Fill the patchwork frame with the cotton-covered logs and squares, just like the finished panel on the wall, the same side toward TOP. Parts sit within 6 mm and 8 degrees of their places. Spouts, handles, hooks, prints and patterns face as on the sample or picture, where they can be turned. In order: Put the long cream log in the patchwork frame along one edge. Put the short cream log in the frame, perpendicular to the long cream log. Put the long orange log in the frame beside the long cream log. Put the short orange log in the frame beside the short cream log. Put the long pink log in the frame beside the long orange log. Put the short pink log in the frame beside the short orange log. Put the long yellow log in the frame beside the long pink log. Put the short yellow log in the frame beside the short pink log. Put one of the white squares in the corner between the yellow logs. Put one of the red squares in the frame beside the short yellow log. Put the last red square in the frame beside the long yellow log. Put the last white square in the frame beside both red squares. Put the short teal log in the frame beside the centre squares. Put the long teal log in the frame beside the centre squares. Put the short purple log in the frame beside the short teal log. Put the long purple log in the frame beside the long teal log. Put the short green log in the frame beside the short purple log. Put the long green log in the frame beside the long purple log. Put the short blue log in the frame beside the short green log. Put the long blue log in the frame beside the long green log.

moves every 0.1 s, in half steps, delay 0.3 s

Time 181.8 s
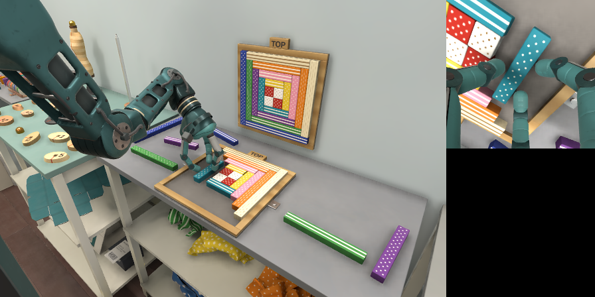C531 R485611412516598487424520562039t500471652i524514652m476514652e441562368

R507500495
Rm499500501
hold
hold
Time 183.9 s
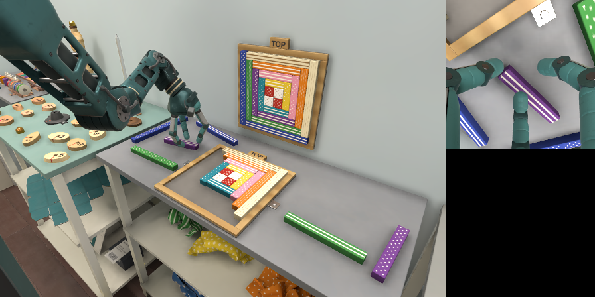C531 R468607444504600496401505511044t500470652i526515652m474515653e438555382

R496508510
R502504501
hold
hold
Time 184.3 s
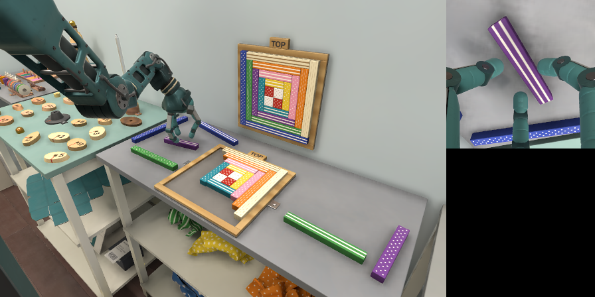C531 R462610455501600500400501494044t500470652i526515652m474515653e436550388

R500504500
R498508499
R498514499
R498520499499500502500t500503500i498499500m503498500
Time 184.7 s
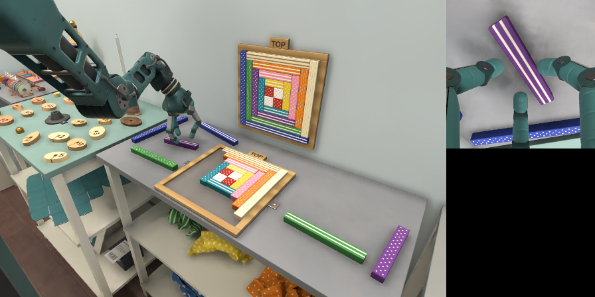C531 R462610455501600500400501495044t500470652i526515652m474515653e436550388

R499520502t500508500i493496500m505497500
R502514501t500510500i491495500
Rt500505500i496498500m505497500
Rt500504500i501500500m505497500
